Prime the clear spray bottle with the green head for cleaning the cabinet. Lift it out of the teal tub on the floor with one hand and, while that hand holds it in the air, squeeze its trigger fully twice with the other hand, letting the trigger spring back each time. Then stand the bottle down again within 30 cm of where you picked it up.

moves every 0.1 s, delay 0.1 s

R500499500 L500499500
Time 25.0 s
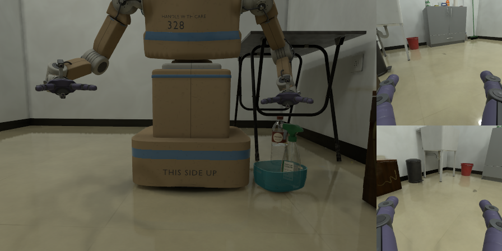C507 R410496437555507417417503445126t500426646i500574647e395464539 L583506461459507409409503541126t500575646i500426647e614451559

R500502501 L500502501e496504502
R500510502e501510500 L500510502e491512504
R500519502501500500500e501518500 L501518502501500500500e488520504
R500522501e501522499 L500522501e487524503
R500519500e501522499 L500520500e487524502
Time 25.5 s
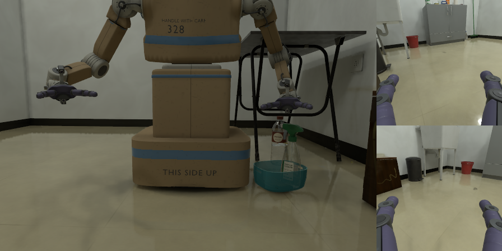C507 R410502437555508417417503445126t500426646i500574647e395468539 L584512462459508409409503541126t500575646i500426647e611455560

R500512499499500500500e501518499 L500513499499500500500e489521502
Re500511499 L500505498e490514501
R500498499499500500500 L500500499499500500500
hold
hold
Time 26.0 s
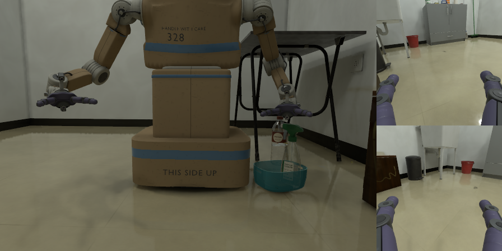C507 R410506437555507417417503445126t500426646i500574647e395476539 L583517461459507409409503541126t500575646i500426647e605464561

hold
R513502493502494502500t500504500i500496500 L511493513502497500500t500496500i500505500
R526504485504488504500t500512500i500488500 L521487526503493499500t500488500i500512500
R535504483506485506500 L527488537504490499500t500488500i500512500
R538503485506484506500t500510499i500490499 L530494542505488499500t500490500i500511500
R542501488506484507500t500507500i500491500 L529504545506486499500t500493500i500511500
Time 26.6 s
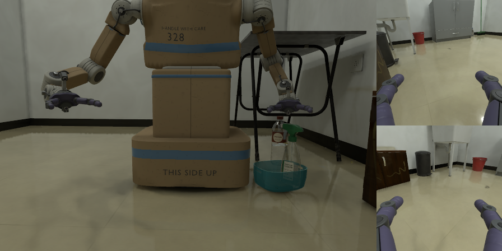C507 R419509432566514426425502434111t500436646i500564647e392475531 L591514471467512406406502533111t500564646i500436647e603456570

R545499491506484507500t500506500i500496500 L526513546506484499500t500495500i500504500
R548497495505484507500i500499500 L519521546506484500500t500495500i500504500
R550495497504484507500t500501501i500489501 L513526546507484500500t500503500i500504500
R552494500504485507500t500499500i500497500 L507529547507484500500t500493501i500520500
R552493504504486507500t500501500i500496500 L503529547507484500500t500498500i500501500
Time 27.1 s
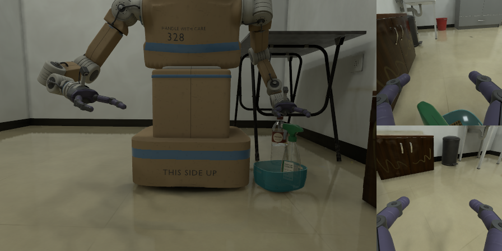C507 R444509428581529450447501415095t500444646i500556647e393475515 L604522495493524403400501507094t500556647i500445647e590449580

R550492506503488507500t500514500i500483499 L497525547507484501500t500496500i500503500
R549491508502488506500t500502499i500502499 L493521547507484502500t500500499i500491499
R544491508501490505500 L489515545507486502500i500495499
R535493507501492504500 L489508537505489501500
R520495504t500497500 L494503522503494501500i500498500
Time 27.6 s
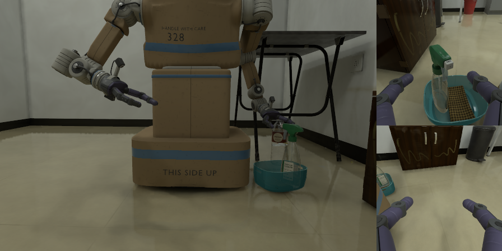C507 R470506432586541470467500406084t500448646i500549647e400476504 L602535520520536409402500479087t500553646i500449647e573449582

R507498502 L498500507
R501499501500499500500
hold
hold
hold
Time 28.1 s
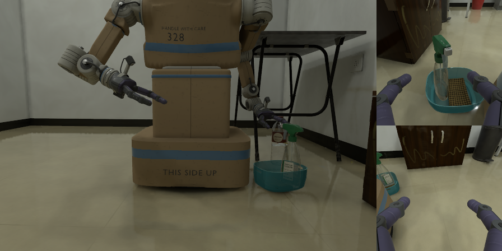C507 R476505433587543474471500404092t500445646i500554646e402477502 L601535525524538411404500473090t500553646i500447647e569448582

hold
R500498501 L501499500
R500497501
hold
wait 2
L503513492t500495500i500505500
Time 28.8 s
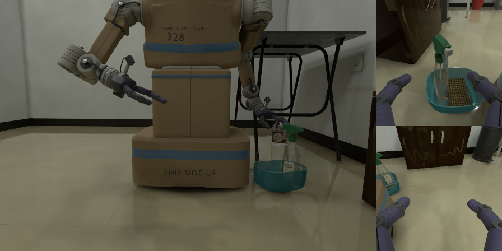C507 R475505433587543474471501404092t500445646i500554646e402477502 L601535525524538411404500474090t500553646i500447647e570448582

L505527482500499500500
L507535475i500505500
L507537473t500498500i500505500
L508538471i500504500
L508536471t500503500i500501500
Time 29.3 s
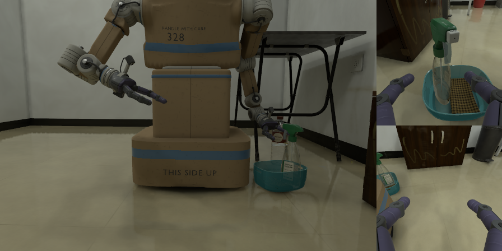C507 R475505433587543474471501404092t500445646i500554646e402477502 L603547518525538411404500473080t500548646i500451647e573461573

L508531473t500495500i500511500
L507525476t500497500i500501500
L506519481t500493500i500510500
L505513486t500499500i500496500
L502506493t500501500
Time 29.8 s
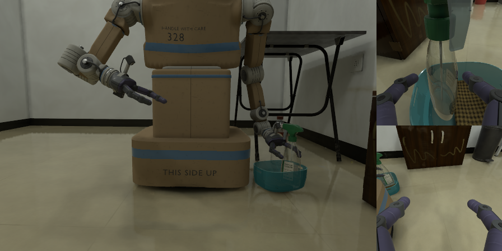C507 R476505433587543474471501404092t500445646i500554646e402477502 L607565502525538411404500473069t500545646i500459647e579476557

Lt500502500i500495500
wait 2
L500499500
hold
Lt500495500i500505500
hold
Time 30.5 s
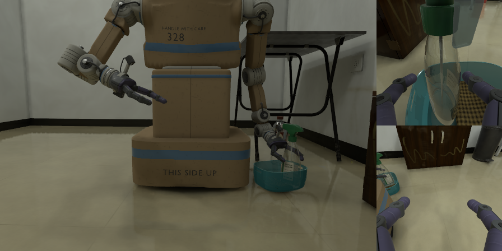C507 R476505433587543474471501404092t500445646i500554646e402477502 L608566500525539411404500473072t500545646i500456647e579477554

Lt500495500i500505500
Lt500495500i500505500
Lt500495500i500505500
Lt500495500i500505500
Lt500495500i500505500
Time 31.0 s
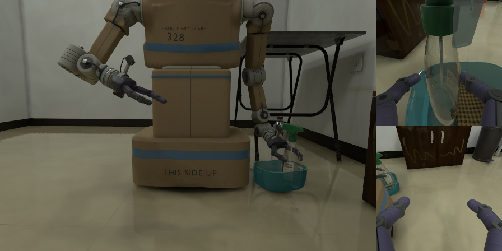C507 R476505433587543474471501404092t500445646i500554646e402477502 L608566501525539411404500473058t500538646i500463647e579477554

Lt500495500i500505500
Lt500500499i500505500
Lt500501500i500505500
Lt500502500i500505500
Li500505500
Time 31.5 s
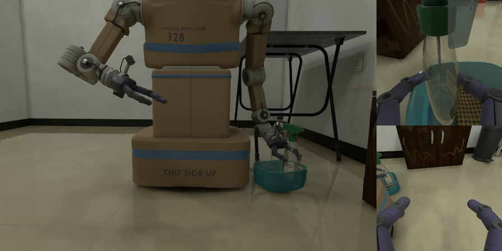C507 R476505433587543474471501404092t500445646i500554646e402477502 L608566501525539411404500473048t500534646i500469647e579477554

Li500501500
Lt500493499i500509498
Lt500486497i500518494
Lt500482495i500525491
R504498502t500508500i500488500 L500494500t500483496
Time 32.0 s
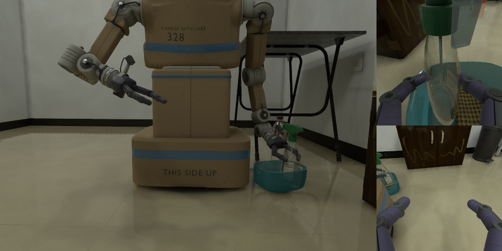C507 R476505433587543474471501404092t500445646i500554646e402477502 L608566501525539411404500473044t500533646i500473647e579477554

R510497503500498501500 L500486501t500483496i500525492
R517496505500496502500i500494500 L500477501
R522495506501495503500t500501500i500499500 L500468501
R525495507501495503500t500502500i500493500 L499460500
R528494508500495503500t500501500i500497500e506497486 L498454499499502499500e495467533
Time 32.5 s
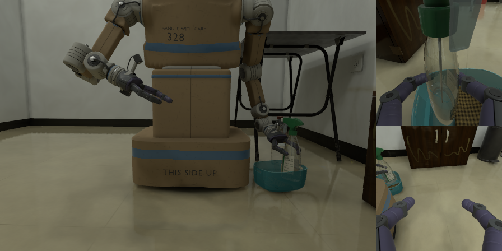C507 R482504434587545479476501403076t500452646i500545646e404477499 L608558501525539411404500473041t500532645i500474646e576470564

R530494509500494503500t500503500 L491457491499504499500
R530494510500494503500t500504500i500501500 L477470479499508500500
R530494510501494503500t500503500i500496500 L468481470499510500500
R531494510500495503500t500508500i500487499 L464487466499510500500
R530494510500495503500t500501500i500501500e513495484 L464491466499509500500
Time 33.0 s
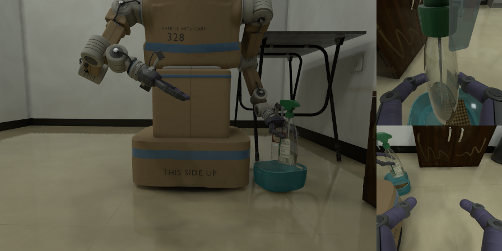C507 R498502439586550488486500401068t500456646i500541646e411476492 L599541493517539410402501482041t500532645i500474646e575458576

R530494511500495503500e512494483 L464493466499508500500
R530494511500495503500t500498500 L463493466499509500500
R530495511500495502500 L464493466499509500500
R530495511500495502500 L465494466500510501500
R530495512500495503500 L465495466500511501500
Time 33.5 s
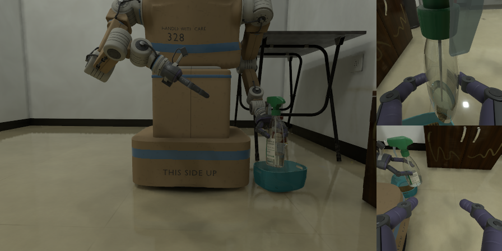C507 R514500445584554496495500400067t500458646i500541646e420475484 L580537475502538408400501498041t500532645i500474646e573463572

R528495511500495503500 L466495466500511500500
R525495510500496502500 L466495466500512500500
R522496509500497501500 L469495470500512500500
R519497508500497501500 L474496475500511500500
R513497505499498501500 L483497483500508500500
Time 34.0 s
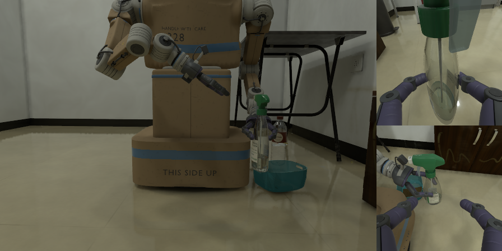C507 R529498451582558503503500400067t500458646i500541646e431473479 L561536457483539409402500518041t500532645i500474646e576471563

hold
L498498499
R499499501500500500500
hold
hold
